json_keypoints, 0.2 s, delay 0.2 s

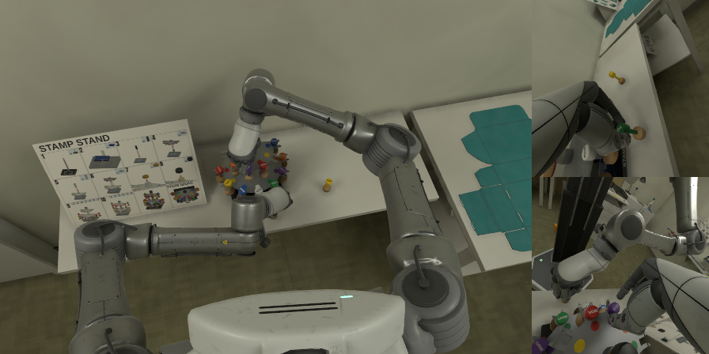R 571 -47 221, 0 0 -100, -77 64 0, 17, tips 15 28 134, 17 73 136, 7 48 70, -11 45 63. L 481 -99 78, 22 8 -97, -35 94 0, 6, tips 16 -34 134, 17 -65 135, 7 -47 77, -11 -44 68. Base. Camera 81 28 1144, 43 -11 -90, -25 -97 0
{"right": {"points": [571.1, -46.9, 340.8, 585.1, -59.0, 220.8, 557.0, -35.4, 220.8], "thumb": [14.8, 27.8, 134.2], "index": [17.0, 73.0, 135.6], "middle": [7.2, 48.4, 69.7], "ring": [-10.8, 45.3, 62.5]}, "left": {"points": [454.2, -109.2, 194.3, 476.5, -87.2, 77.7, 485.6, -111.7, 77.8], "thumb": [15.8, -33.6, 133.8], "index": [17.2, -65.1, 135.3], "middle": [7.0, -46.8, 76.7], "ring": [-10.7, -43.9, 68.0]}, "base": [0.0, 0.0, 0.000]}

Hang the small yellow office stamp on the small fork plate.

{"right": {"points": [562.1, -94.6, 369.2, 579.1, -108.9, 249.6, 555.2, -77.3, 249.0], "thumb": [14.1, 26.5, 134.1], "index": [16.0, 75.0, 135.6], "middle": [7.2, 48.3, 75.7], "ring": [-10.8, 43.7, 70.5]}, "left": {"points": [451.7, -21.8, 244.8, 473.7, 0.2, 128.4, 482.6, -17.8, 128.4], "thumb": [16.7, -47.1, 130.2], "index": [18.9, -52.8, 131.4], "middle": [7.1, -46.9, 72.7], "ring": [-10.7, -44.9, 63.1]}}
